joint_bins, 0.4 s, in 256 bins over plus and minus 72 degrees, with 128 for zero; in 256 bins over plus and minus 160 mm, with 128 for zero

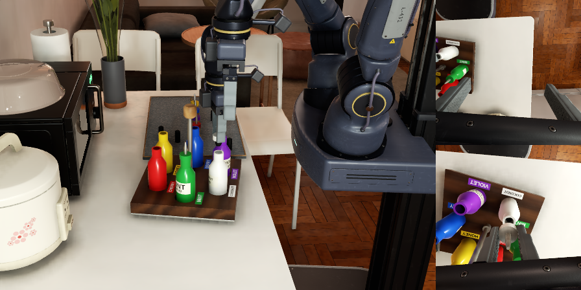R joints -51 55 -5 87 -12 54 39, 373 145 929, 0 0 -100, -29 96 0, 26. L joints 0 -2 -16 99 -20 78 -12, 349 383 1110, 0 0 -100, 0 100 0, 110. Torso joints 529. Base. Camera 348 1308 1474, 2 -90 -44, -100 -3 2

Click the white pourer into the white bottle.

128 132 128 129 128 122 129 0 128 128 128 128 128 128 128 255 128 128 128 128
